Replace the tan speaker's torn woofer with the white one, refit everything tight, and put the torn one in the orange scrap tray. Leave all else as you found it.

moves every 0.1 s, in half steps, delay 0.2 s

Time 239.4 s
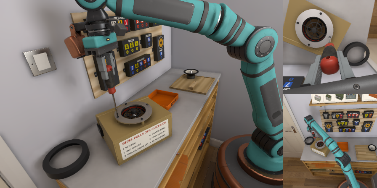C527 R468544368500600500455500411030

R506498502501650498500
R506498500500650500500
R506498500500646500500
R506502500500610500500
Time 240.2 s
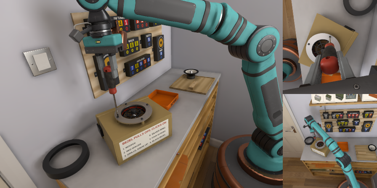C527 R469544369500600500407500537030

R499502502501360498500
R500502500501352498500
R500502500500350500500
R500502500500348500500
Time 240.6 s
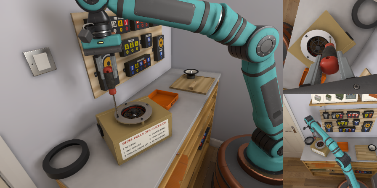C527 R469545369500600500403500477030

R502502501498348499500
R503502499498346499500
R503502499500348500500
R503502497500348500500
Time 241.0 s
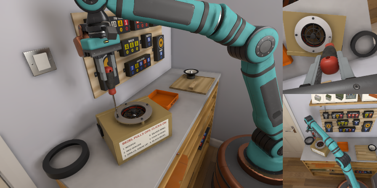C527 R468545368500600500442500419030

R503502499501348498500
R503502499499348497500
R504502500499346497500
R504502500499346497500
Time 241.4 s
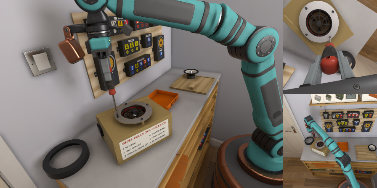C527 R468545368500600500530500405030

R506502500500348500500
R506502500501348498500
R506502500501348498500
R506502500501348498500
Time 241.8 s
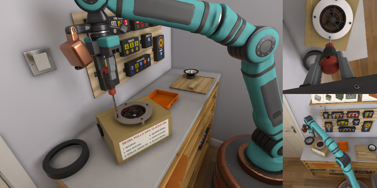C527 R468545368500600500586500449030

R506502502501348498500
R506502502501348498500
R506502502501348498500
R504502501501350498500
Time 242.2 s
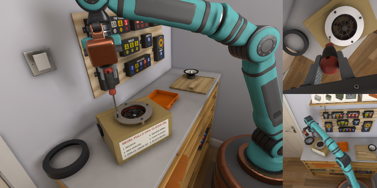C527 R469545368499600500596501529030

R504502501501384498500
R504502501501428498500
hold
hold
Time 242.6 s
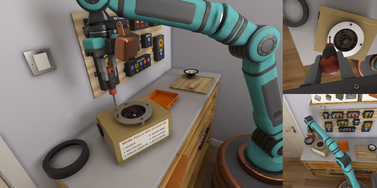C527 R469545368500600500548500588030

hold
hold
R502494501
R502488501501508498500
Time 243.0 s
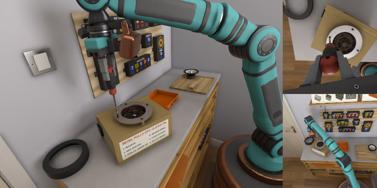C527 R469545368500600500535500594030

R502486501501546498500
R504486500500590500500
R503492499499624502500
R503496499499640502500
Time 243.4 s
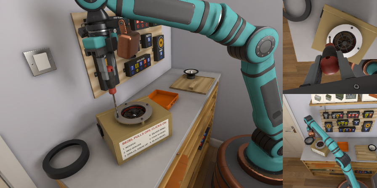C527 R469544368501600500546499589030

R500496500499648502500
R500496500500650500500
R499496502500650500500
R501496503500650500500
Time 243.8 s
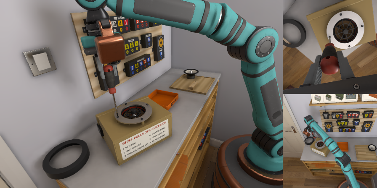C527 R469543367500600500594500533030

R501496503500650500500
R501496503499650502500
R501498503501650503500
R503498503502650501500
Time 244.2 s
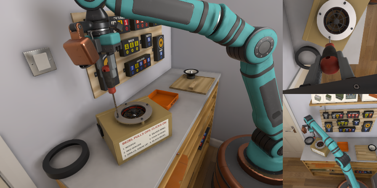C527 R468543368501600500588499453030

R503496503500650500500
R503496503500650500500
R503496503500650500500
R505496504500650500500
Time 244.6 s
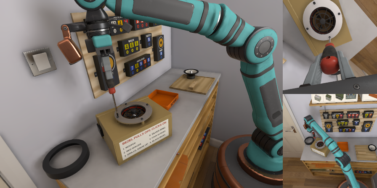C527 R468543368500600500515500401030

R505496504502650501500
R505496504502650501500
R506498502502650501500
R506498502500650500500
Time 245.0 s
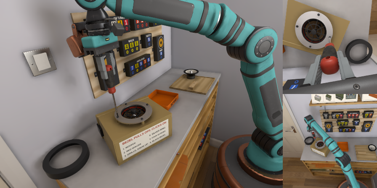C527 R468543368500600500446500416030

R506498500500652500500
R506496500500652500500
R506498500500646500500
R506502500500608500500
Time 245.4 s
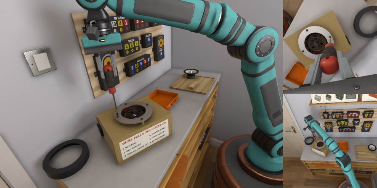C527 R469544369500600500401500483030

R504508501500558500500
R502508501500486500500
R501504503500424500500
R499502502501380498500
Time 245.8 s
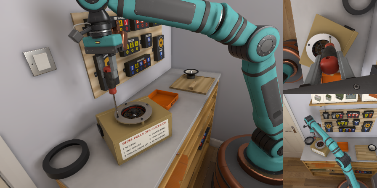C527 R469545368500600500407500537030

R499502502501360498500
R500502500501352498500
R500502500500350500500
R502502501500348500500
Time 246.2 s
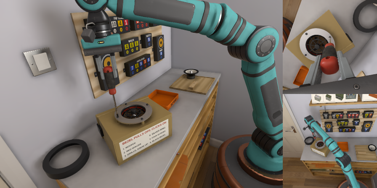C527 R469545369500600500403500477030

R502502501498348499500
R502502501498346499500
R503502499501348498500
R503502499501348498500
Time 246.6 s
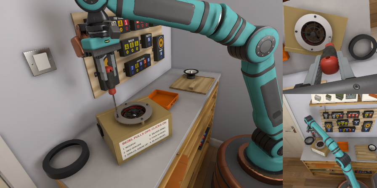C527 R468545368500600500450500413030

R503502497501348498500
R503502499501346498500
R504502500501346498500
R504502500499348497500
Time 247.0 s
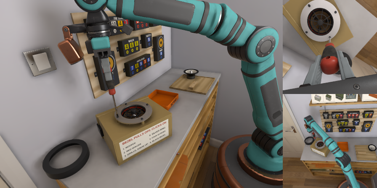C527 R468544368500600500530500405030

R504502500501348498500
R504502500501348498500
R506502500501348498500
R506502500501348498500
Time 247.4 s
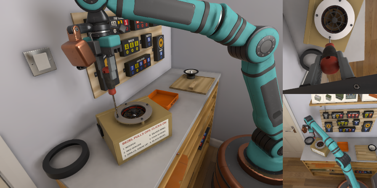C527 R468544368500600500591500458030

R506502502501346498500
R506502502501346498500
R506502502501346498500
R505502504501350498500
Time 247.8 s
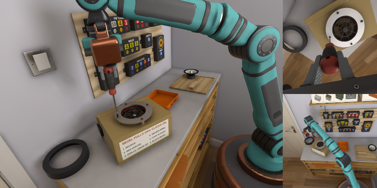C527 R469544368499600500592501538030

R504502501501386498500
R504502501501430498500
hold
hold
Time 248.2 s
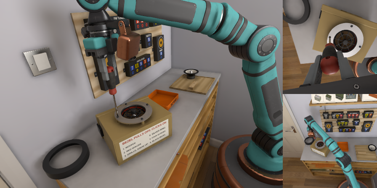C527 R469544368500600500543501590030

hold
R502502501
hold
R502496501
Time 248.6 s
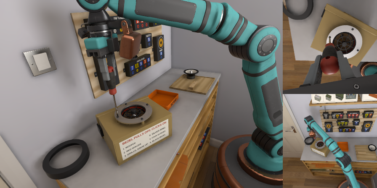C527 R469544368500600500535500594030

R502490501501502498500
R502486501500536500500
R503486499500580500500
R503490499500620500500
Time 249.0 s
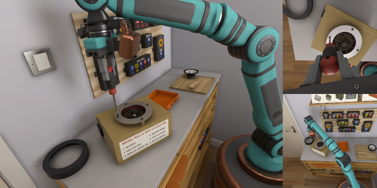C527 R469544368501600500539500592030

R502494501500640500500
R500496500500646500500
R501496503499648502500
R499496502499650502500
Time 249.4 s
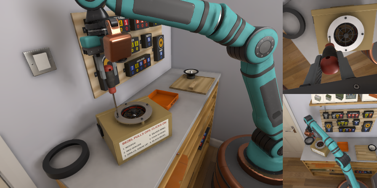C527 R469543368501600500584499555030

R501496503501650503500
R501496503500650500500
R501498503500650500500
R501498503500650500500
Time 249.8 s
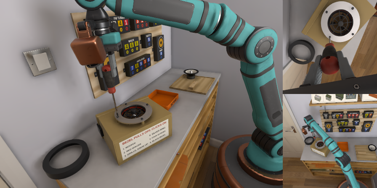C527 R468543368500600500597500476030

R501498503500650500500
R503496503502650501500
R503496503502650501500
R505496504502650501500
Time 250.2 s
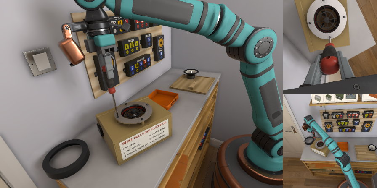C527 R468543368500600500548499412030

R505496504500650500500
R505496504500650500500
R506496502500650500500
R506498502502652501500
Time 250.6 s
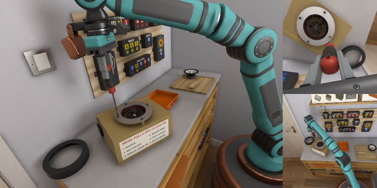C527 R468543368500600500468500405030

R506498502502652501500
R506496500500650500500
R506496500500650500500
R506496500500648500500
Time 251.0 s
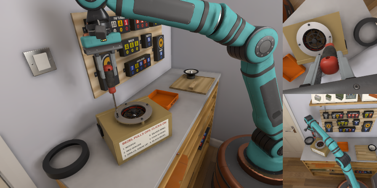C527 R469543369500600500405500469030

R504502500500618500500
R504508500
R504510501500500500500
R501506503500434500500
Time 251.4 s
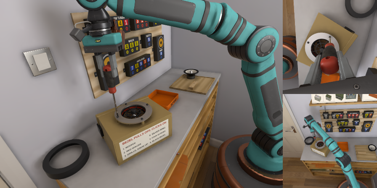C527 R469544368500600500405500532030

R501502503500388500500
R499502502501364498500
R499502502501354498500
R500502500500348500500
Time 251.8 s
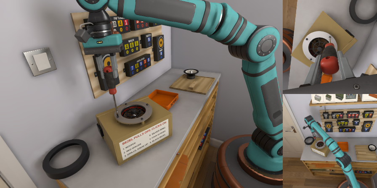C527 R469544369500600500400500491030

R500502500500348500500
R500502500500348500500
R501502498500348500500
R503502499500348500500
